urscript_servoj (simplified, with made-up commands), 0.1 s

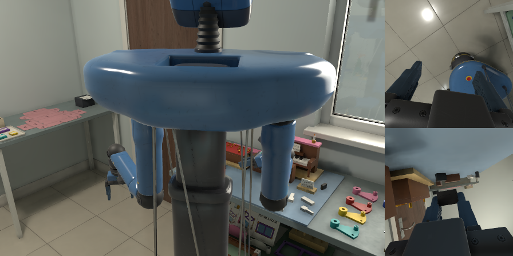R joints 12 3 100 61 -85 107, 527 -109 821, 36 81 -46, -91 41 0, 31. L joints 44 -5 112 0 -107 -27, 310 440 718, 0 0 -100, 30 -95 0, 94. Torso joints 585. Base. Camera -916 -124 1563, 92 17 -37, 17 -98 -1
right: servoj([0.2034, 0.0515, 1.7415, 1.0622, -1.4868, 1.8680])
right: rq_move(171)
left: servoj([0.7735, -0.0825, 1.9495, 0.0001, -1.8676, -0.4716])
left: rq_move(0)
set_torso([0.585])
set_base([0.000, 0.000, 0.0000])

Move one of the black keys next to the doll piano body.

right: servoj([0.1786, 0.0630, 1.6430, 1.0679, -1.4378, 1.7954])
right: rq_move(189)
set_base([0.000, 0.000, -0.0002])
